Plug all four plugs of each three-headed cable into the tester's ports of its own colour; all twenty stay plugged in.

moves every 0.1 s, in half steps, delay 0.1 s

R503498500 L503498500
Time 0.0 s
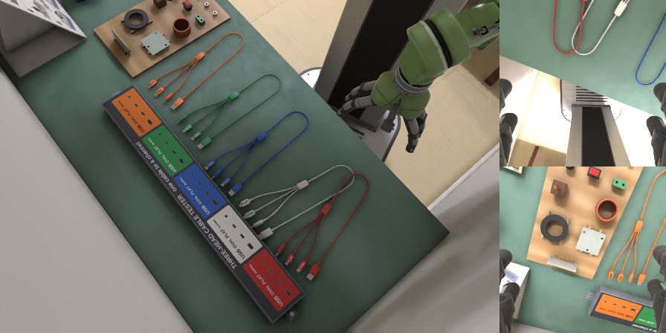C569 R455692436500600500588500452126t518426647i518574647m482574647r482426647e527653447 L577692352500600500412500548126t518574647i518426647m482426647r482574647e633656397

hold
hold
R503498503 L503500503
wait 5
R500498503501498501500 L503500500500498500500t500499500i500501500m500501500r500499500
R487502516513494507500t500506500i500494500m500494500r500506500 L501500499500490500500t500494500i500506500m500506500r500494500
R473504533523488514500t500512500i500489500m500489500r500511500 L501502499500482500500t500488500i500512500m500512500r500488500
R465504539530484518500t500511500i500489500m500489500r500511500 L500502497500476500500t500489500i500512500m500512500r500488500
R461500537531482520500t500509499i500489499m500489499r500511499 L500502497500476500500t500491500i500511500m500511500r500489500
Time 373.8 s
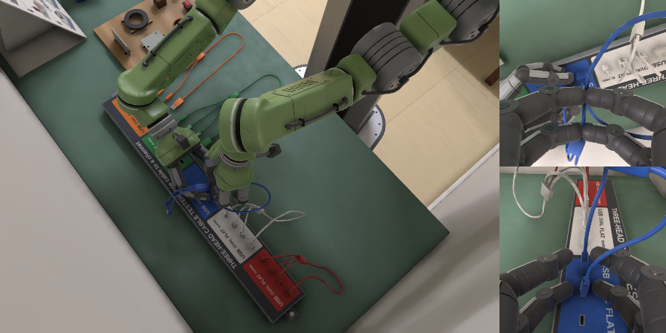C569 R493731327559546433426497433014t518485646i518515647m482517647r482479645e505677424 L501710323486599495532500405000t518508631i518495632m482493632r482507632e572664369

Rt500502500m500494501r500507503
Rm500496500r500512502
Rt500501500i500499500r500512502
Ri500499500r500513501
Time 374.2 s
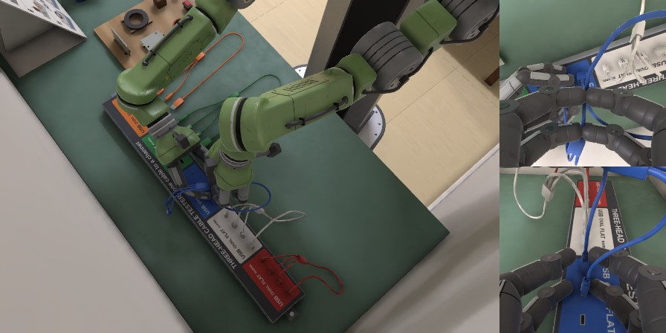C569 R493730328559546433426497433010t518487646i518513647m482513648r482485649e505676423 L501710323486599495532500405000t518508631i518495632m482493632r482507632e572664369

Rr500514498
Rt500501500i500499500m500499499r500514495
Ri500499500m500498499r500507495
R501498498498502499500t500501500r500495497
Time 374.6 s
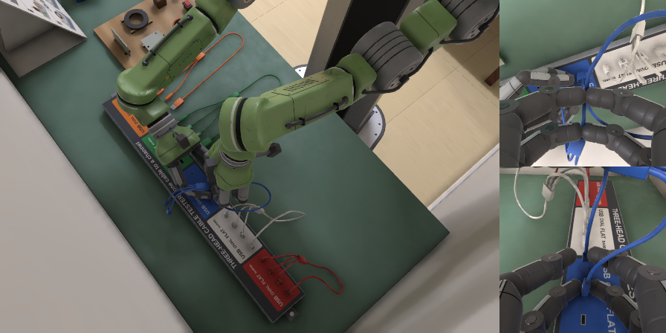C569 R493731327559546433426497433008t518488646i518512647m482513647r482492648e505676423 L501710323486599495532500405000t518508631i518495632m482493632r482507632e572664369

R502488497499506494500m500497499r500488498
R502480497499510492500m500497500r500488498
R503482500r500493500
Rm500499501r500501501
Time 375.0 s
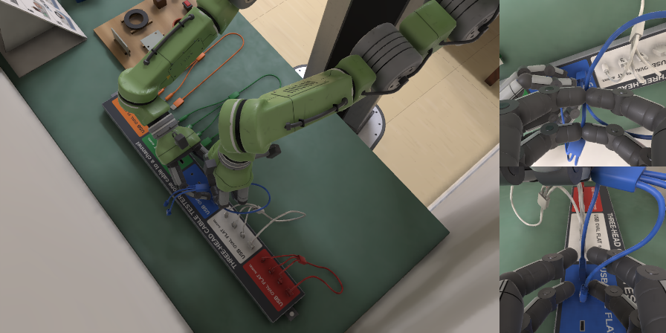C569 R493728327558543430423500436008t518488646i518512647m482511648r482482646e507677425 L501710323486599496532500405000t518508631i518495632m482493632r482507632e572664369

Rm500500501r500504502
Rm500501500r500505501
Rm500501500
hold
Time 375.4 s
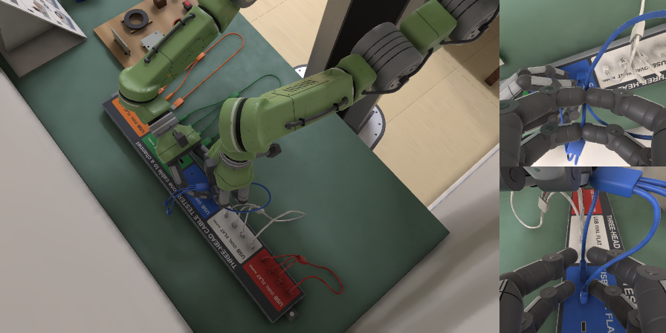C569 R493728327558543430423500436008t518488646i518512647m482512648r482486647e507677425 L501710323486599496532500405000t518508631i518495632m482493632r482507632e572664369

hold
Rm500501499
R502496501502500501500m500502499r500499500
R499496502511500508500
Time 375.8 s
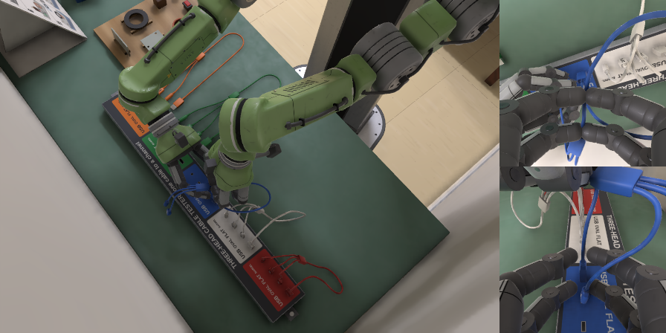C569 R493728327558543431423500436008t518488646i518512647m482513647r482486647e507677425 L501710323486599495532500405000t518508631i518495632m482493632r482507632e572664369

R498494503515500513500
R498494503510500510500
R500496503505500504500
Rr500500499
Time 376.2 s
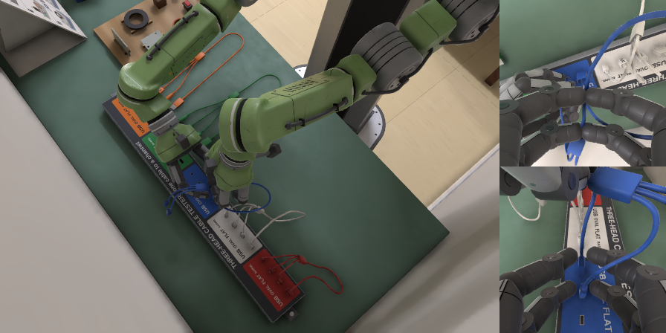C569 R492728327555552434423500436008t518488646i518512647m482514647r482486647e508676425 L501710323486599495532500405000t518508631i518495632m482493632r482507632e572664369

hold
hold
hold
R500498503
hold
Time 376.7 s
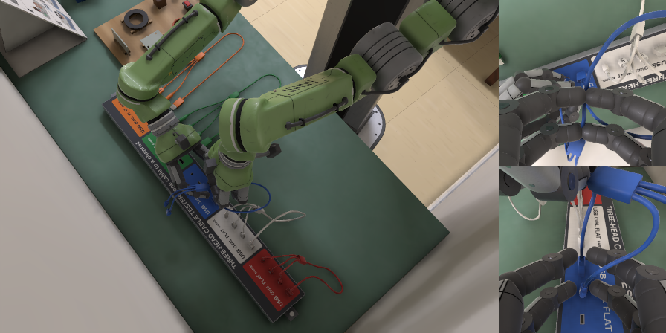C569 R492728327555552434423500436008t518488646i518512647m482514647r482486646e508676425 L501710323486599495532500405000t518508631i518495632m482493632r482507632e572664369

hold
hold
Rm500494499r500506500
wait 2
Rm500496500r500503500
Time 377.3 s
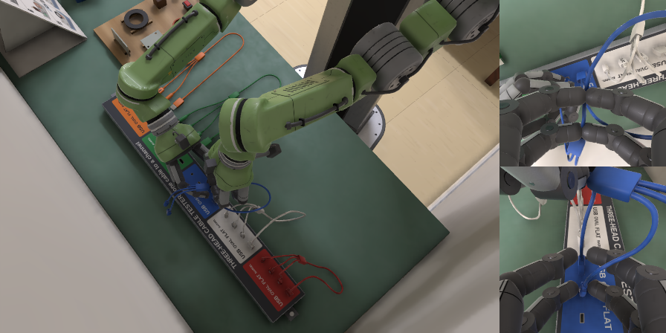C569 R492728327555552434423500436008t518488646i518512647m482511647r482490647e508676425 L501710323486599495532500405000t518508631i518495632m482493632r482507632e572664369

Rm500494500r500505500
Rm500491498r500507499
Rm500490497r500509498
Rm500489496r500510497
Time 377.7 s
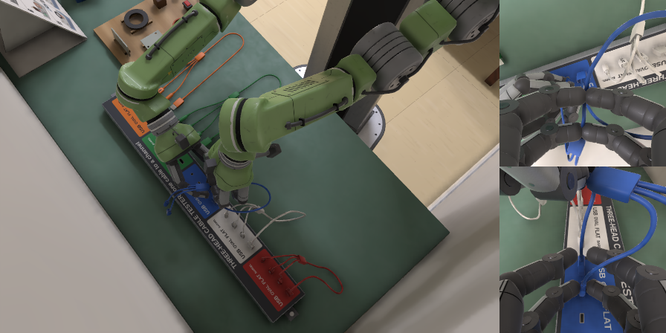C569 R492727327555552434423500436008t518488646i518512647m482509648r482490648e508676425 L501710323486599495532500405000t518508631i518495632m482493632r482507632e572664369

Rm500488494r500511495
Rm500487492r500512493
hold
hold
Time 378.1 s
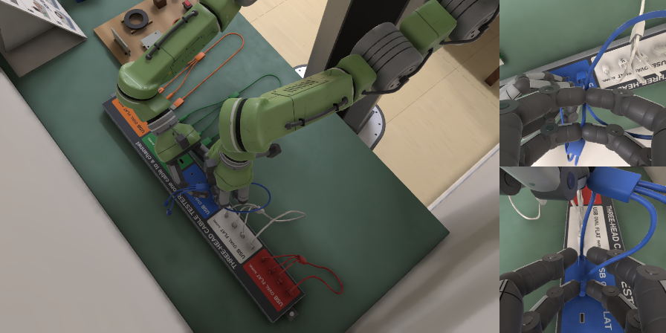C569 R492728327555552434423500436008t518488646i518512647m482509647r482491647e508676425 L501710323486599495532500405000t518508631i518495632m482493632r482507632e572664369

hold
R502500501
R503500500
R506500499
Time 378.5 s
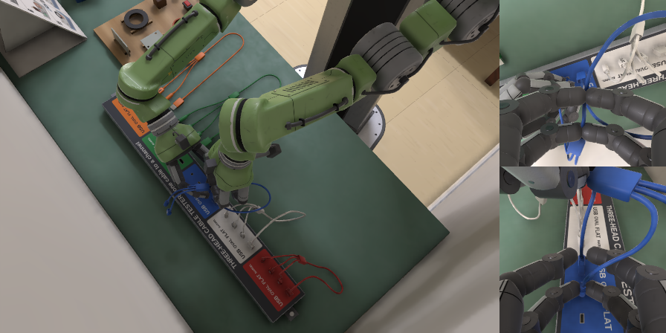C569 R492728327555552434423500436008t518488646i518512647m482509646r482491646e507676425 L501710323486599495532500405000t518508631i518495632m482493632r482507632e572664369

R506500499
R507502498
R507502498
Rm500499501r500502500
